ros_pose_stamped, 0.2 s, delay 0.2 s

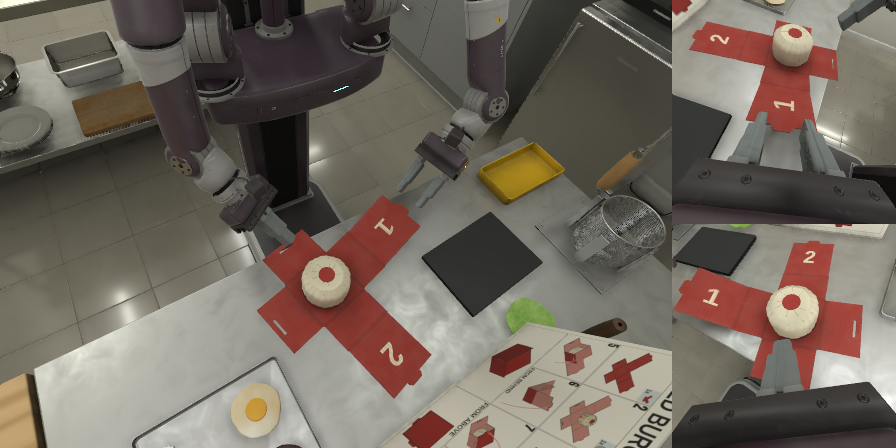R 419 -190 101, 56 44 -70, 62 -79 0, 0. L 443 85 104, 20 -72 -67, -96 -28 1, 43. Base. Camera 744 -300 714, -43 29 -85, 47 88 6
right_pose: {position: {x: 0.4185, y: -0.1905, z: 0.1006}, orientation: {x: -0.872, y: -0.301, z: -0.364, w: 0.125}}
right_gripper: {position: 0.0000}
left_pose: {position: {x: 0.4429, y: 0.0852, z: 0.1045}, orientation: {x: 0.731, y: -0.546, z: 0.324, w: 0.249}}
left_gripper: {position: 0.0426}
base: {forward: 0.0000, left: 0.0000, turn_left: 0.000}

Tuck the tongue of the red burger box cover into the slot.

right_pose: {position: {x: 0.4185, y: -0.1904, z: 0.1006}, orientation: {x: -0.873, y: -0.301, z: -0.364, w: 0.125}}
left_pose: {position: {x: 0.4465, y: 0.0735, z: 0.0867}, orientation: {x: 0.731, y: -0.546, z: 0.324, w: 0.249}}
base: {forward: 0.0000, left: 0.0001, turn_left: 0.000}
